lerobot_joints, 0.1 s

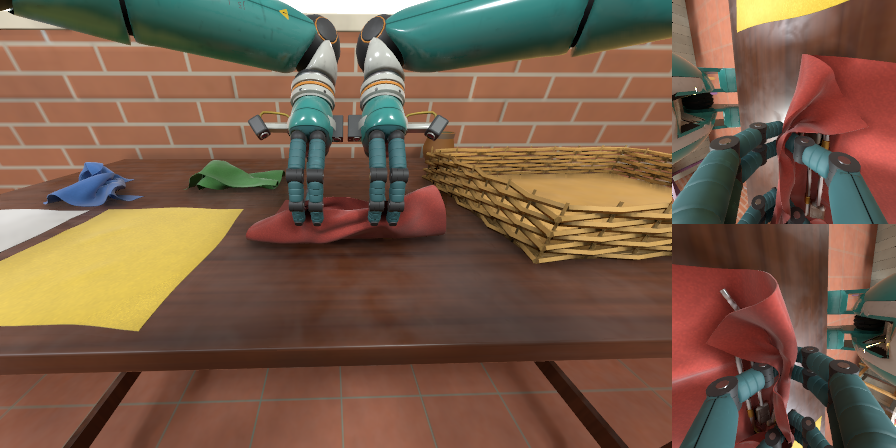R joints 97 35 -70 69 111 -105 -120, 450 -59 49, -58 2 -82, -82 3 58, 0, tips 0 -7 143, 12 7 145, -12 8 145. L joints 101 30 -75 64 -67 104 56, 452 35 48, -57 2 -82, 82 -3 -57, 0, tips 0 6 143, 12 -7 145, -12 -7 145. Torso joints 418. Base. Head 0 29. Camera 192 0 176, 88 0 -48, 0 -100 0
{"right_j1.pos": 96.8, "right_j2.pos": 34.5, "right_j3.pos": -70.0, "right_j4.pos": 69.0, "right_j5.pos": 110.6, "right_j6.pos": -105.2, "right_j7.pos": -120.3, "right_grip.pos": 0, "right_thumb_x.pos": 0.0, "right_thumb_y.pos": -6.6, "right_thumb_z.pos": 142.8, "right_index_x.pos": 11.5, "right_index_y.pos": 7.4, "right_index_z.pos": 144.8, "right_middle_x.pos": -11.5, "right_middle_y.pos": 8.2, "right_middle_z.pos": 145.0, "left_j1.pos": 100.9, "left_j2.pos": 30.0, "left_j3.pos": -75.2, "left_j4.pos": 64.3, "left_j5.pos": -67.2, "left_j6.pos": 104.0, "left_j7.pos": 55.7, "left_grip.pos": 0, "left_thumb_x.pos": 0.0, "left_thumb_y.pos": 6.0, "left_thumb_z.pos": 143.2, "left_index_x.pos": 11.5, "left_index_y.pos": -7.3, "left_index_z.pos": 145.1, "left_middle_x.pos": -11.5, "left_middle_y.pos": -7.0, "left_middle_z.pos": 145.2, "t1.pos": 418.2, "forward.pos": 0.0, "left.pos": 0.0, "turn_left.pos": 0.0, "pan.pos": 0.0, "tilt.pos": 28.7}

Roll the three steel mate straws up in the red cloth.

{"right_j1.pos": 96.7, "right_j2.pos": 35.3, "right_j3.pos": -69.9, "right_j4.pos": 70.9, "right_j5.pos": 109.8, "right_j6.pos": -104.1, "right_j7.pos": -119.5, "right_grip.pos": 0, "right_thumb_x.pos": 0.0, "right_thumb_y.pos": -1.7, "right_thumb_z.pos": 140.6, "right_index_x.pos": 11.5, "right_index_y.pos": 4.1, "right_index_z.pos": 143.4, "right_middle_x.pos": -11.5, "right_middle_y.pos": 3.6, "right_middle_z.pos": 143.0, "left_j1.pos": 101.0, "left_j2.pos": 30.7, "left_j3.pos": -75.2, "left_j4.pos": 66.0, "left_j5.pos": -67.8, "left_j6.pos": 103.0, "left_j7.pos": 56.6, "left_grip.pos": 0, "left_thumb_x.pos": 0.0, "left_thumb_y.pos": 0.6, "left_thumb_z.pos": 141.1, "left_index_x.pos": 11.5, "left_index_y.pos": -1.8, "left_index_z.pos": 143.0, "left_middle_x.pos": -11.5, "left_middle_y.pos": -2.7, "left_middle_z.pos": 143.6, "t1.pos": 418.2, "forward.pos": 0.0, "left.pos": 0.0, "turn_left.pos": 0.0, "pan.pos": 0.1, "tilt.pos": 28.7}
